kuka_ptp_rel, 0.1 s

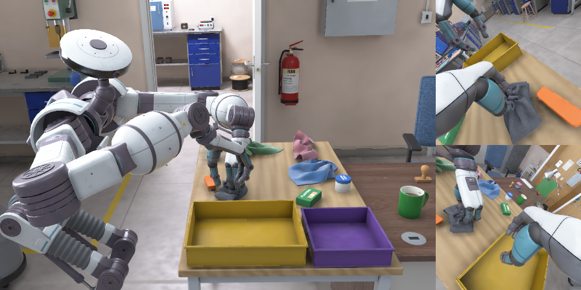R joints 148 78 -99 131 80 -66 37, 616 -284 164, 0 0 -100, 94 33 0, 50, tips 21 23 153, 30 93 154, 6 94 154. L joints 114 32 -78 108 96 -65 -24, 634 -89 46, 0 1 -100, 11 99 1, 14, tips 22 -39 153, 30 -75 154, 6 -71 155. Torso joints 279. Base. Camera 621 -1490 757, -3 93 -37, 100 2 -3

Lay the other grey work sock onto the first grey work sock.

R: GRIP(50.3)
L: PTP_REL {A1 0.22, A2 -0.13, A3 -0.25, A4 -0.12, A5 0.10, A6 0.18, A7 0.02}
L: GRIP(5.0)
L: SET_thumb({thumb_x 0.0, thumb_y -1.1, thumb_z 0.0})
L: SET_index({index_x 0.0, index_y 1.2, index_z 0.0})
L: SET_middle({middle_x 0.0, middle_y 1.7, middle_z 0.1})
